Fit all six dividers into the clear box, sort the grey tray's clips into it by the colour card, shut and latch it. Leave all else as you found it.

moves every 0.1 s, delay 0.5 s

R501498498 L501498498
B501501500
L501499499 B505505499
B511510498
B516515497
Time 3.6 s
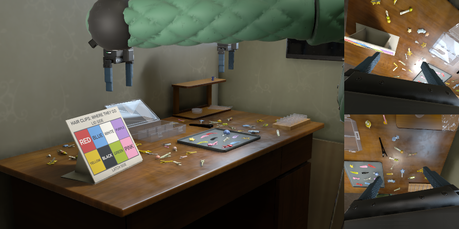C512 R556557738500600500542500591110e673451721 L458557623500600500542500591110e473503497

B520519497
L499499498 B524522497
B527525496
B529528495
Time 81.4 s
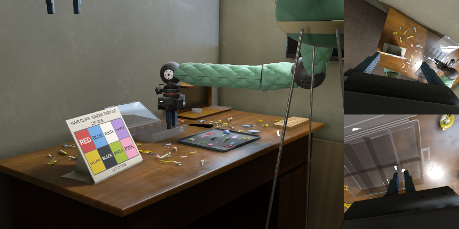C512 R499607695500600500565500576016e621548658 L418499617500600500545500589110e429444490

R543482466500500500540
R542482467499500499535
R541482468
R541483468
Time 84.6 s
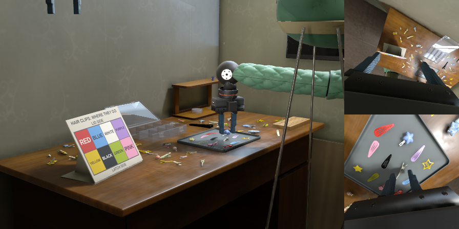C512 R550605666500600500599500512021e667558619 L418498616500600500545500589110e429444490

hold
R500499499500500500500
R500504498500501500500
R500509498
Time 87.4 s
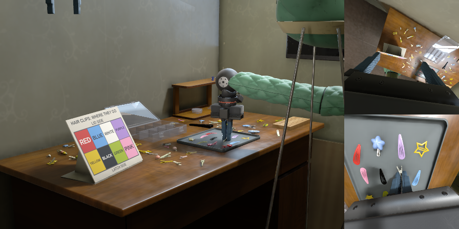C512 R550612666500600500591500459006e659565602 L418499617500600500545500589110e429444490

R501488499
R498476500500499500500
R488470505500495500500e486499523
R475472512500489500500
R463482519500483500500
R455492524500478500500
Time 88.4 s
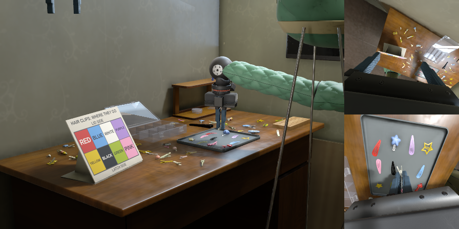C512 R540600671500600501596500473006e652564614 L418498616500600500545500589110e429444490

R452496524500475501500
R450496525500474501500
R452496525500475500500
R454496524500477500500
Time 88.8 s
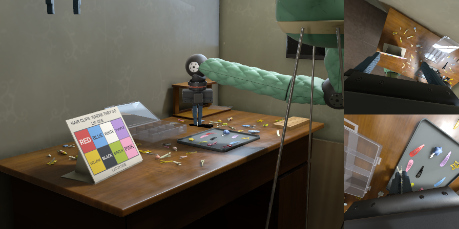C512 R518600683501600500599499510006e635560635 L418499617500600500545500589110e429444490

R460497521500480501500
R470499515500484501500
R481503508501490501500
R491507504
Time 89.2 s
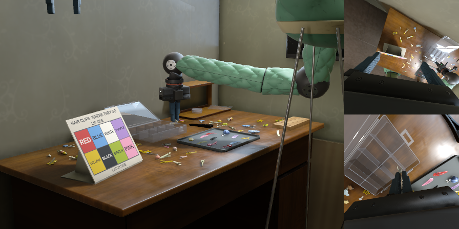C512 R497599694501600500589499546006e616553650 L418498617500600500545500589110e429444490

R498506500
R500501499500500500500
hold
hold
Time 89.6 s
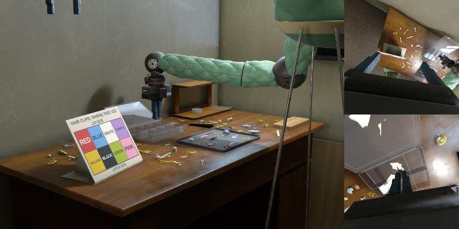C512 R483600701500600500575500566006e603547658 L418499617500600500545500589110e429444489

R501506499
R501514499
R501518499
R501517499
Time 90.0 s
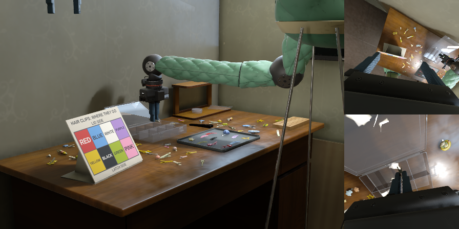C512 R482602702500600500574500567006e602547657 L418498616500600500545500589110e429444489

R501513499
R501508498500500500510
R501503498500500500506
hold
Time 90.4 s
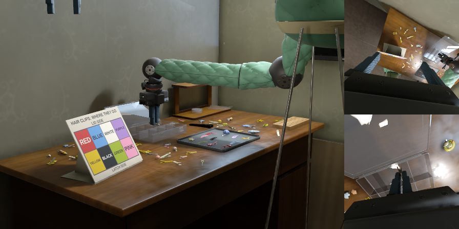C512 R482607702500600500575500567006e601548656 L418499617500600500545500589110e429444490

hold
R500498499
hold
hold
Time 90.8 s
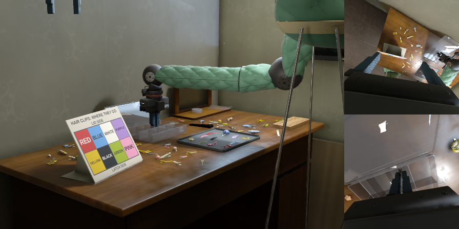C512 R482612702500600500575500567016e601549655 L418498617500600500545500589110e429444490

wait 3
R501487499
R502475498
R507465495500498500500e503494510
R515463490500494500515
R530474482500485500500
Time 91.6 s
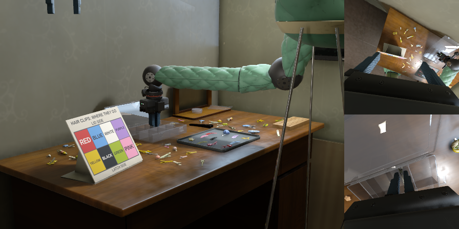C512 R482612702500600500575500567012e601549655 L418498617500600500545500589110e429444490

R542490474500476500500
R548501471500472500500
R549503469500471500500
R548504470499471499500
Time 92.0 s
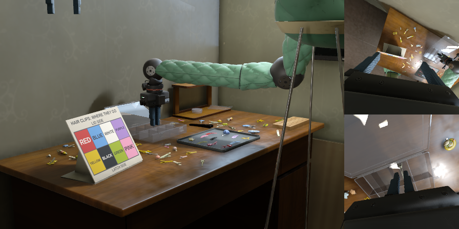C512 R484602701500600500573500568012e606547659 L418499617500600500545500589110e429444490

R548504470499471499500
R549504469500471499500
R548503470500471500500
R549503469499471500500
